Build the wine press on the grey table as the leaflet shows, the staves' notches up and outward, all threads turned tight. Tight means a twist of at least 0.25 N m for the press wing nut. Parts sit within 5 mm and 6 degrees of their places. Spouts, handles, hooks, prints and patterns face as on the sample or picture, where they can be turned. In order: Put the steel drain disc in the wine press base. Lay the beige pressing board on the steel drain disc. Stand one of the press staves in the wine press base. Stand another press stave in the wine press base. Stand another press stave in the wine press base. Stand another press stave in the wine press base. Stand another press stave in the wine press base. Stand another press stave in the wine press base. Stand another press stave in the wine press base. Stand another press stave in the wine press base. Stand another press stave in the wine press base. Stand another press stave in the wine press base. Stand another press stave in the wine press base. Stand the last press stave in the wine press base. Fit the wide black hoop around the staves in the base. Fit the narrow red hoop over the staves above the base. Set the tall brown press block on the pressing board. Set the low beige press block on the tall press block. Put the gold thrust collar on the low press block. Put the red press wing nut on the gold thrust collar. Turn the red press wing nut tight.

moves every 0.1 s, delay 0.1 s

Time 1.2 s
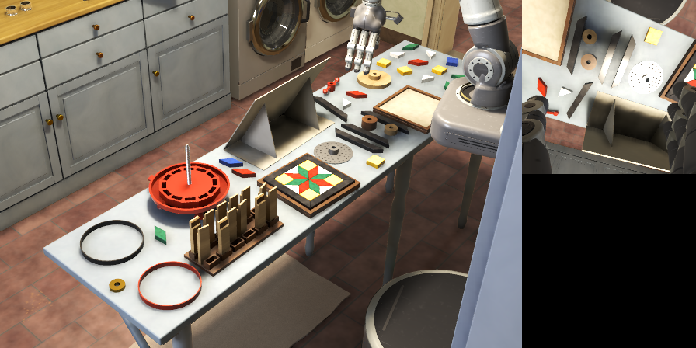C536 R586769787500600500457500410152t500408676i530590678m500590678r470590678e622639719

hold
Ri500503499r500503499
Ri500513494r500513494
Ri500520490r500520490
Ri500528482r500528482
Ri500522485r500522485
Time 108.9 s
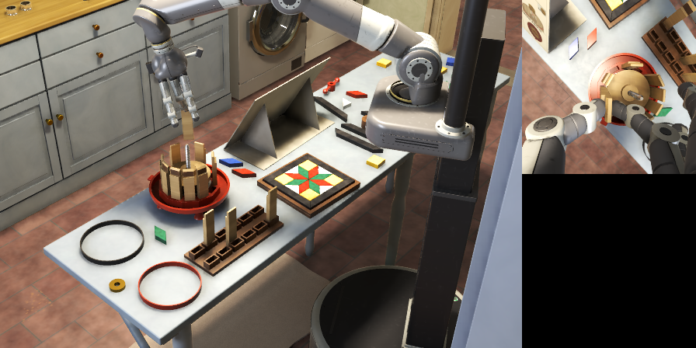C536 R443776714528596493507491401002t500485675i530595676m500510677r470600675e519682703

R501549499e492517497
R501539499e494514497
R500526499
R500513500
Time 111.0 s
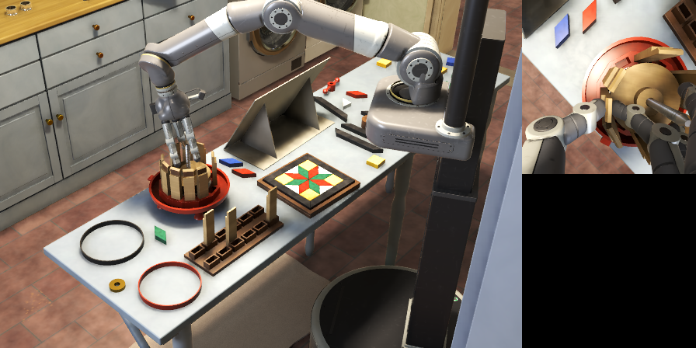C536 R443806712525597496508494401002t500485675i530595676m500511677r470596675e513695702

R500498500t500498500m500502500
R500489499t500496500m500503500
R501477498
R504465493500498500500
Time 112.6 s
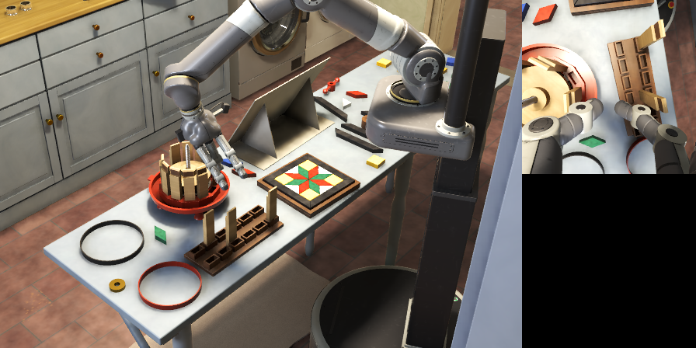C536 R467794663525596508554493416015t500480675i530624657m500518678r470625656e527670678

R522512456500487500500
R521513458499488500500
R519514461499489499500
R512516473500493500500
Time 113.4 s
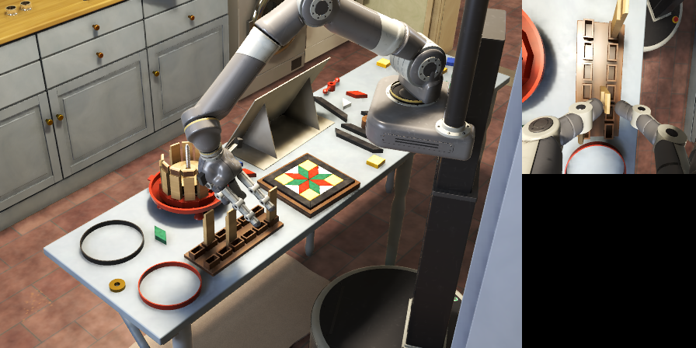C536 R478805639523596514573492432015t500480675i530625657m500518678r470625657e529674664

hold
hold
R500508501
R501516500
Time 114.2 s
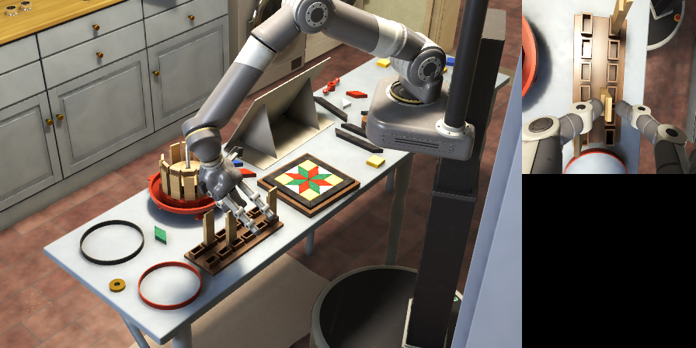C536 R479812639524596514573492432015t500480675i530625657m500518678r470625657e526678663

hold
hold
Rt500504500m500496500
hold
R500501500m500496500
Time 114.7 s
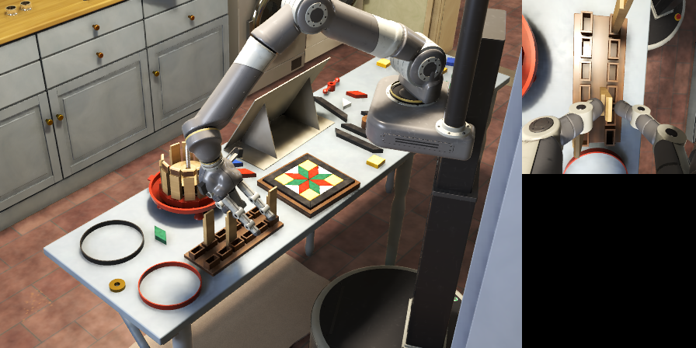C536 R479812638523596514573492432012t500481675i530625657m500516678r470625657e526678663

Rt500504500m500496500
Rt500504500m500496500
Rt500504500m500496500
R501497501t500504498i500498502m500493497r500499501
R501487501t500509496i500493506m500484493r500495504
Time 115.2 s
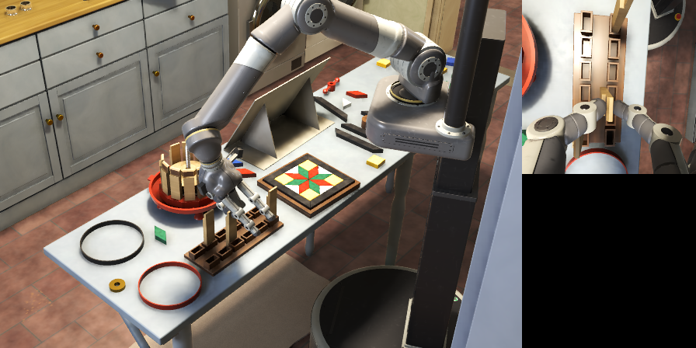C536 R479813638523596514573492432005t500485676i530625657m500513679r470625657e526678663

R500475501500501500500t500513493m500477488r500492507e510485501
R498462507500505500500i500492506r500492506
R496455515500512500500t500514494i500492506m500478489r500492506
R492459529500521500500i500492506r500492506
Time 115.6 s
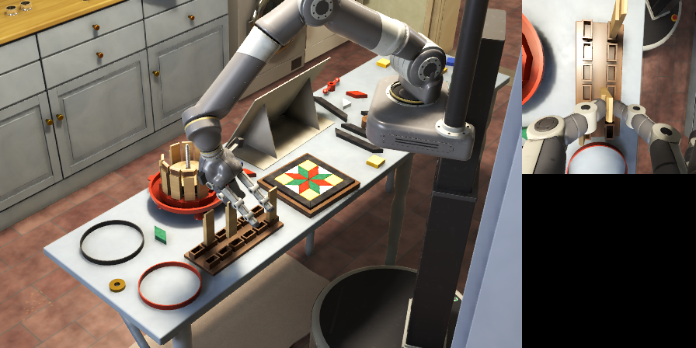C536 R479802640523596513571492430002t500486675i530618663m500511677r470618663e530672665

R490468540500529499500i500492505r500492505
R488474545500533499500i500492505r500492505
R488475545500534499500i500492505r500492505
R489475545500534499500i500492505r500492505
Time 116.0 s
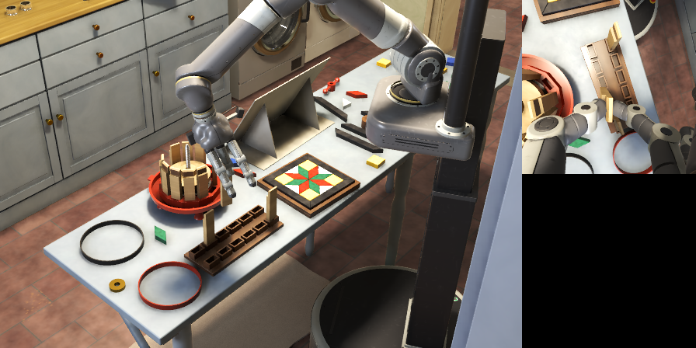C536 R474787655526596502537492407002t500486675i530608670m500511677r470608669e534663676

R489474545500533500500i500492504r500492505e507488520
R489475545500533500500
R489475545500533500500
R489475545500533500500i500496502r500499500
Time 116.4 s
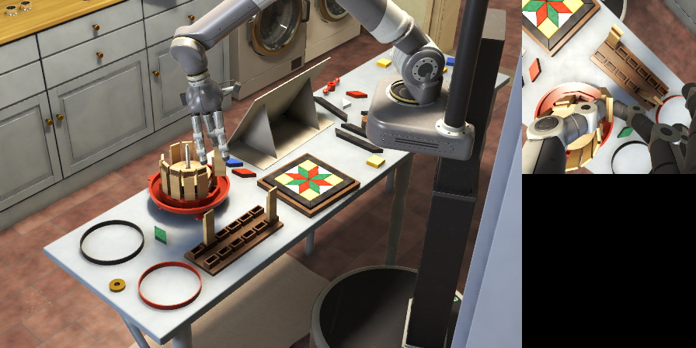C536 R469776675524596489486492401002t500486675i530598675m500511677r470600675e537658685

R490475545500533500500
R490475544500533499500
R490480542500532499500r500498500
R491501535500527500500
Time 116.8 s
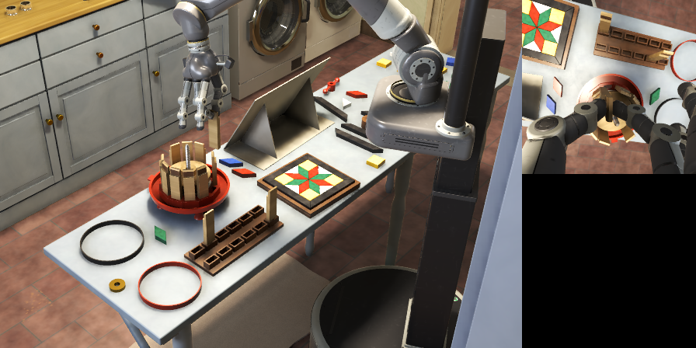C536 R464765694516596478439492421002t500486675i530595676m500511677r470598675e540654694

R494525525500519500500r500497501e491509505
R497543513500510500500
R499551503
R501553500
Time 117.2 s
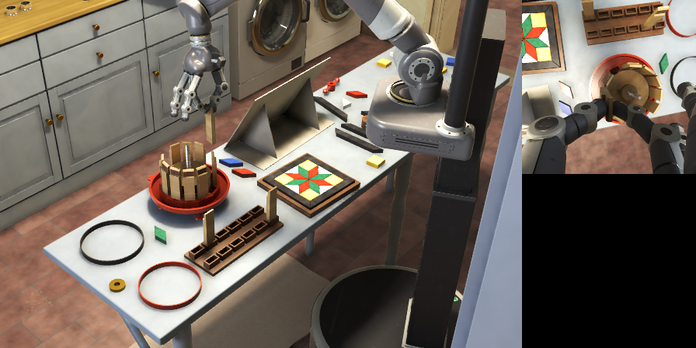C536 R461773706509596473418492444002t500486675i530595677m500511677r470595676e537657697

R501551500
R500540500
R500527499
R501513499
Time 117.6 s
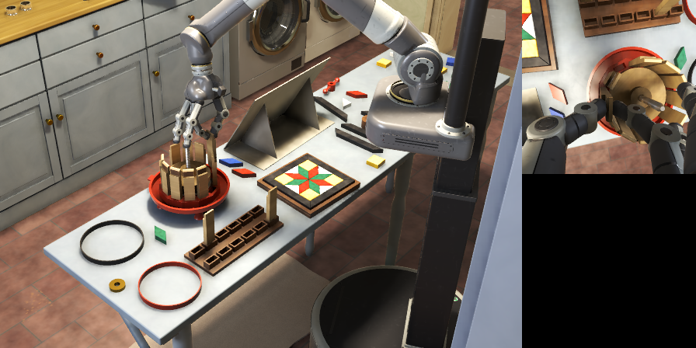C536 R461794706509596474418492444002t500486675i530595677m500511677r470595676e529666699

hold
hold
hold
hold
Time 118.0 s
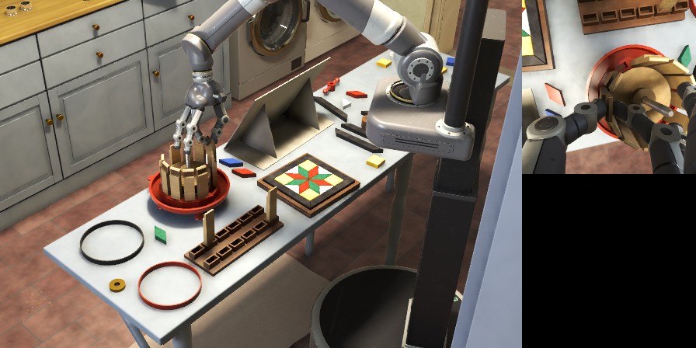C536 R461797706508596474418492443002t500486675i530595677m500511677r470595676e528668699

R497502501
R495504501
R496506500
R499508500
R501509500e496505497
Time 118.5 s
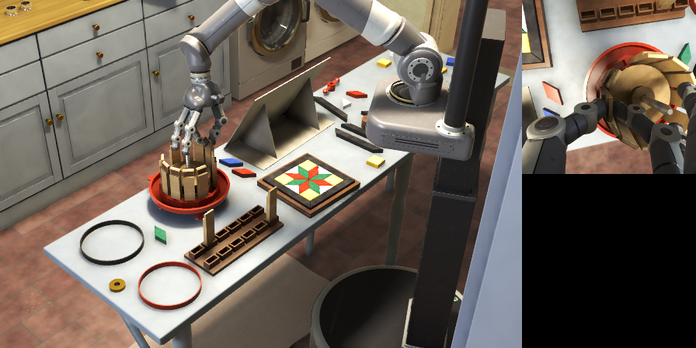C536 R460799706509596474418492443002t500486675i530595677m500511677r470595676e526670700

R500511500
R500513500
R500513500
R500507501
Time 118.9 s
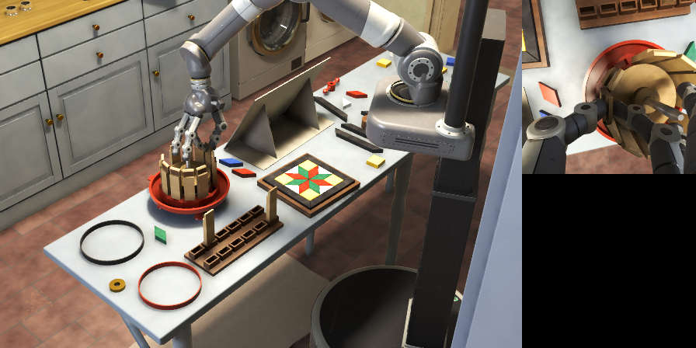C536 R460804706509596474418492443002t500486675i530595677m500511677r470595676e524673699

hold
hold
hold
R500500500t500510496m500483493
R500501500t500504499m500494498
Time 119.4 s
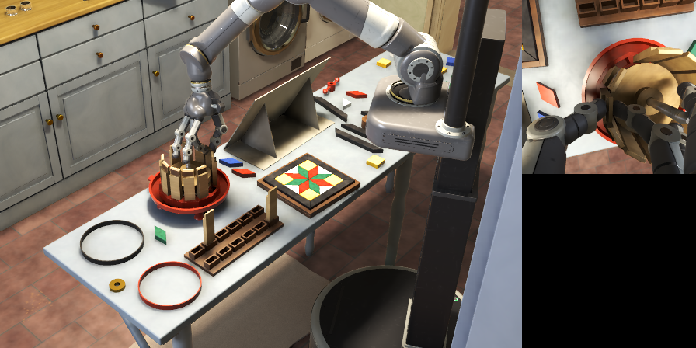C536 R460806706508596474418492443003t500486675i530595677m500512678r470595676e524674700

R500500500t500499500m500501500
R500498500t500498500m500502500
R500489500t500497500m500503500
R501477499500499500500t500497499
R504464497500496500500t500498500
R509460492500491500500t500498500i500514493m500502500r500513493
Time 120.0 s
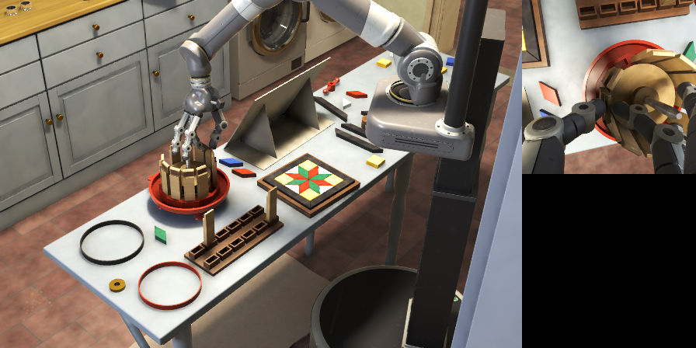C536 R460801706508596474418492443009t500483675i530595677m500515678r470595676e526671699

R517474483500481500500t500498501i500519490m500502500r500517491
R524492476501473499500i500518489m500502500r500517490
R528503472501469499500i500512491r500515490
R528505472500468499500t500499500i500509493r500513490e507493486
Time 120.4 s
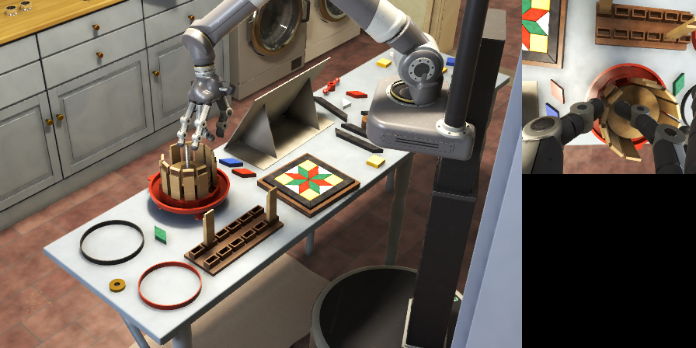C536 R467790699514596477436492423012t500481676i530611668m500517678r470610668e532662696

R529506472500468499500i500510492r500511492e506493485
R529506472500469500500i500508494e507493485
R529506473500469500500r500503497
R529506472500468499500i500502498r500501499
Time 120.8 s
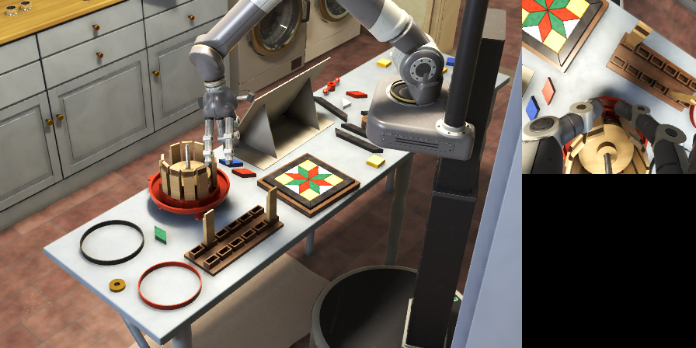C536 R480792687523596487480492402014t500481676i530623659m500517678r470624658e536658690

R529506473500469499500
R529506472500469500500i500502498
R529505472500469500500i500504497
R529506473500470500500
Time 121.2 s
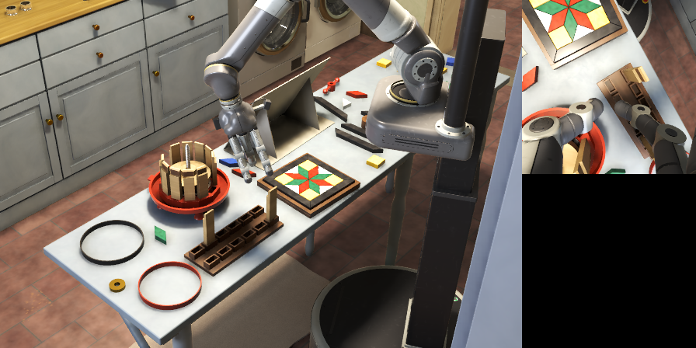C536 R493795675527596500528492404014t500480676i530622660m500517678r470625657e540655684

R527510474500471500500i500502498
R525515476500473499500
R517518484500483499500e497506483
R508518493500493500500e494508488
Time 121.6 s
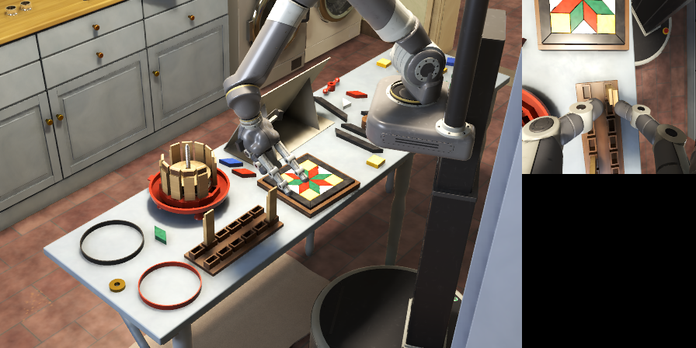C536 R505800664524596511567492426014t500480676i530625657m500517678r470625657e543653677

R502511499
R500504501500500500500
hold
hold
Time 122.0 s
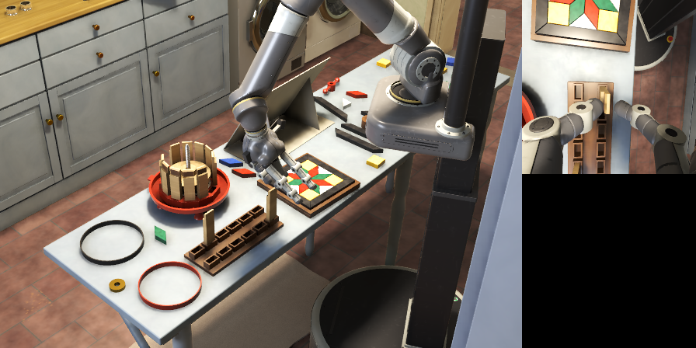C536 R507805662523596513572492431014t500480676i530625657m500517678r470625657e541656674

R500508500
R500516500
R500517500
R500514500
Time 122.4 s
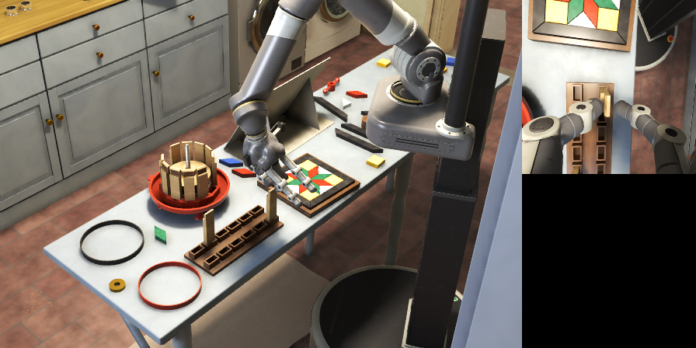C536 R507808662524596513572492431014t500480676i530625657m500517678r470625657e539658673

R500508500
hold
hold
hold
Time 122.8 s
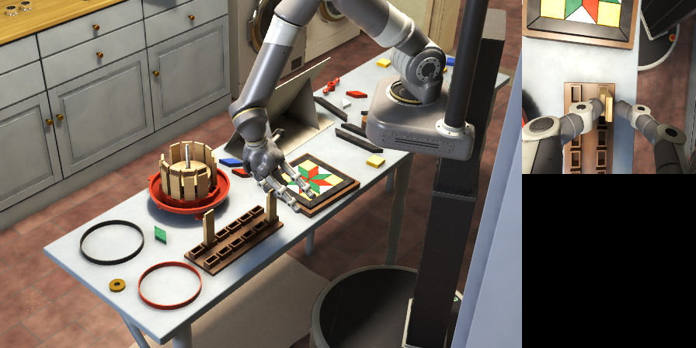C536 R507812662524596513572492431014t500480676i530625657m500517678r470625657e537661672

Rt500504500m500496500
R500501501m500495500
Rt500504500m500495500
R500500500t500504500m500495500
Rt500504500m500495500
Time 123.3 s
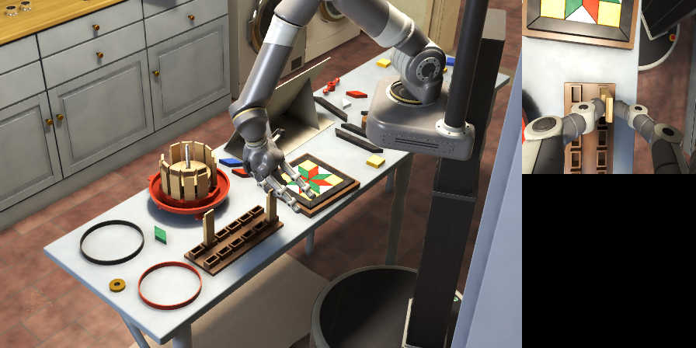C536 R507813662524596513572492431007t500484676i530625657m500514678r470625657e537661673

Rt500502499i500499501m500495498r500499501
R500498500t500508496i500494505m500487493r500494505
R500488500t500513494i500493506m500479489r500493506
R500475500t500514493i500493506m500479489r500493506
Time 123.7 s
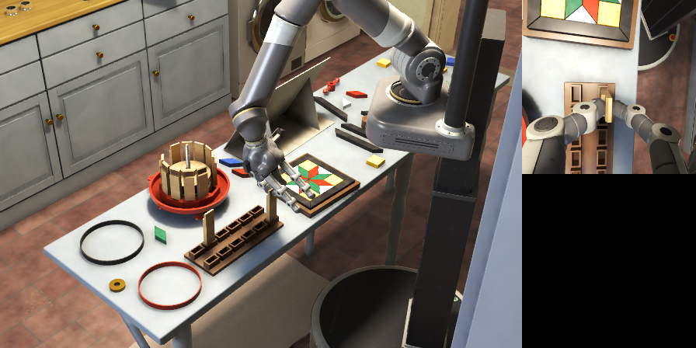C536 R507812662524596513572492431003t500485675i530622659m500511678r470622659e537660673

R499461501500503500500t500514494i500492506m500478490r500492506
R497454503500507500500i500492506r500492506
R491463506500517500500i500492506r500492506
R485477509500528499500i500492505r500492505
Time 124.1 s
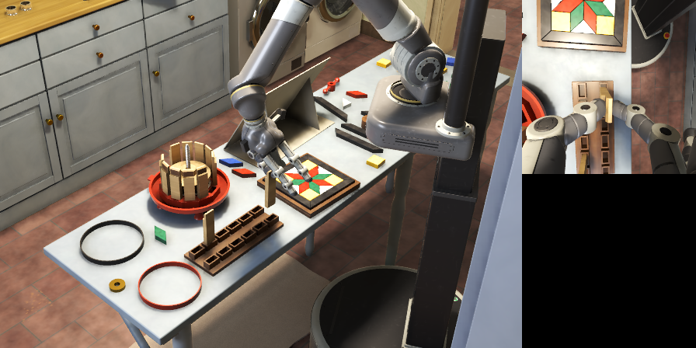C536 R506795663524597511566492425002t500486675i530613667m500511677r470613666e546651677

R480487511500533499500i500492505r500492505e497501507
R480491511500534499500r500493504
R483492511500533500500i500494503r500493504
R483493512500533500500
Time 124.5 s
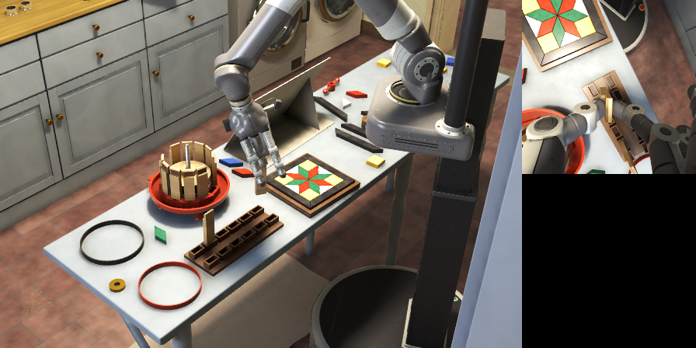C536 R498789667527596498522492403002t500486675i530604672m500511678r470604672e546650681

R482493511500533500500i500495502r500495502
R482492511500533500500i500495502r500496502
R483492510500532500500i500495502r500497501
R483492511500532501500i500496502r500496502
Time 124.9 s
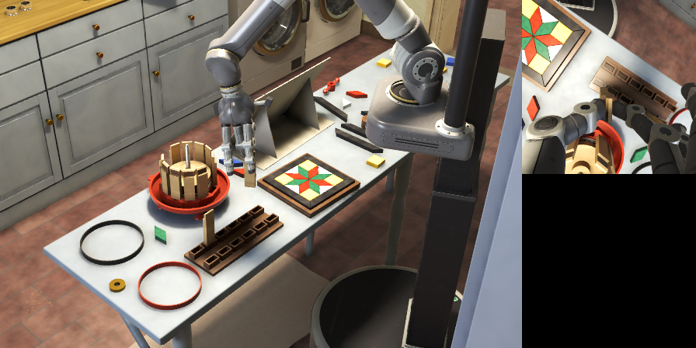C536 R490785672523596485471492405002t500486675i530598675m500511678r470598675e545650684

R483492511500533501500e503497502
R483492510500533500500e504497500
R483493510500532500500e504498500
R483493510500532501500e505497500
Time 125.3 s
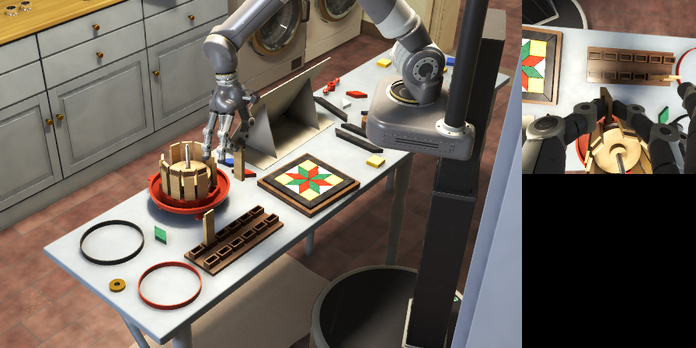C536 R482782676513596476428493431002t500486675i530595676m500511678r470595677e546649686

R484492510500533501500e505496499
R484492510500533500500e505496497
R483492510500533500500
R483492510500533501500
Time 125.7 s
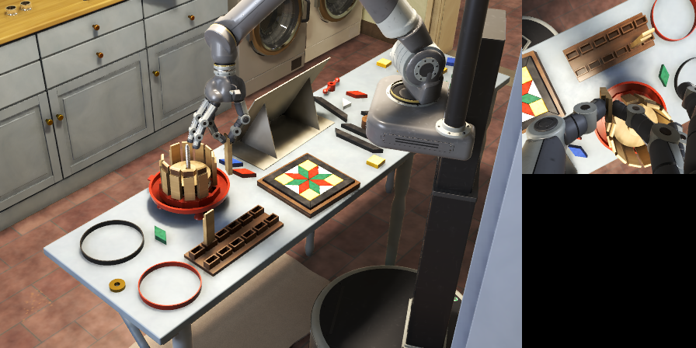C536 R474779680500596473403493475002t500486675i530595676m500511678r470594677e548648685

R483492509500533501500
R484494509500532500500
R485506508500530500500
R487521507501526501500
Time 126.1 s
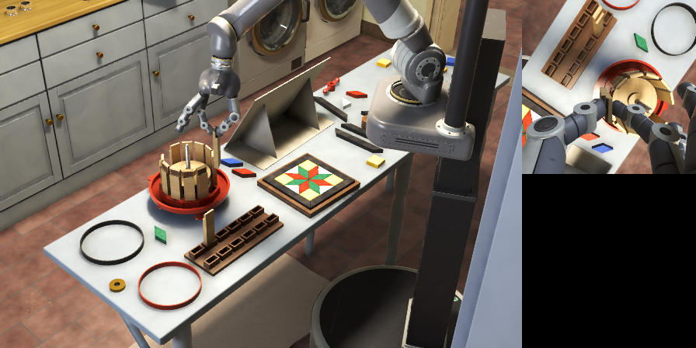C536 R466776685487596477403492525002t500486675i530595676m500511678r470594677e550647682

R492536504501515501500
R498545501e476520497
R500540500500500500500e479518500
R501527500e485513502
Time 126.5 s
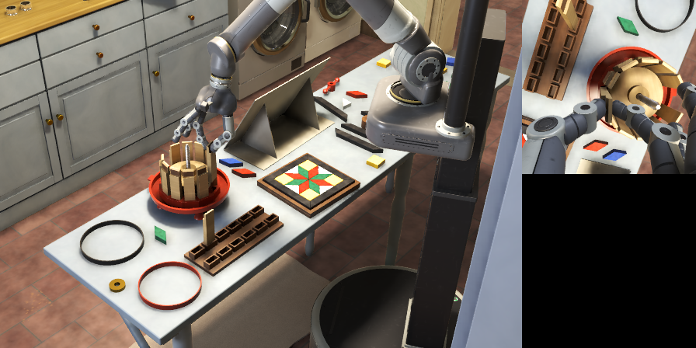C536 R463792686483597481410492543002t500486675i530595676m500511678r470594677e542654679

R501513500
hold
hold
hold
R499503502
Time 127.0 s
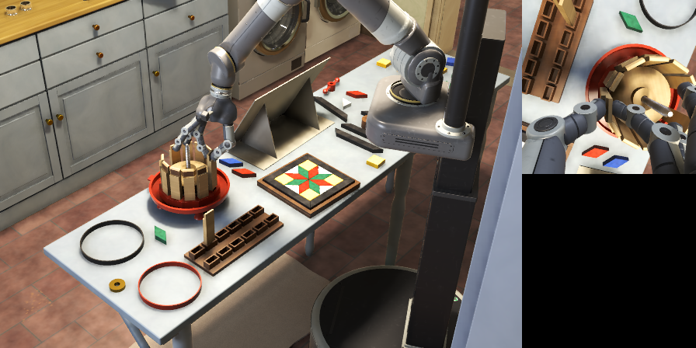C536 R463797686482596480410492542002t500486675i530595676m500511678r470594677e538657680

R498507504
R498510503
R499511500
R500514499
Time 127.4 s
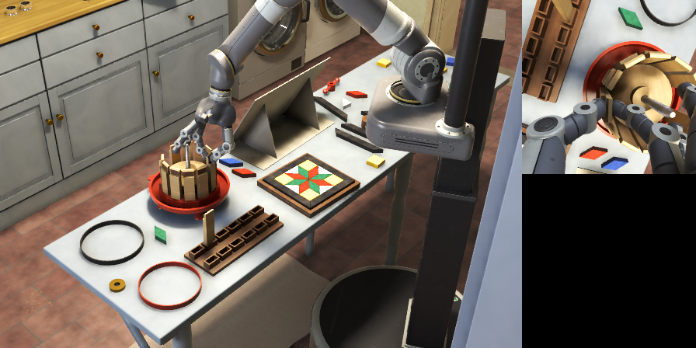C536 R462801687482596480410492542002t500486675i530595676m500511678r470594677e536659680

R501516500
R500510501
hold
hold
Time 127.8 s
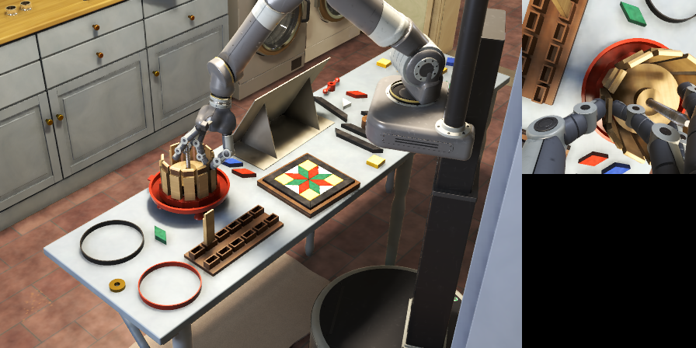C536 R462806687482596480410492542002t500486675i530595676m500511678r470594677e533662681

hold
R500501500t500511496m500484493
Rt500504499m500494498
Rt500499500m500501500
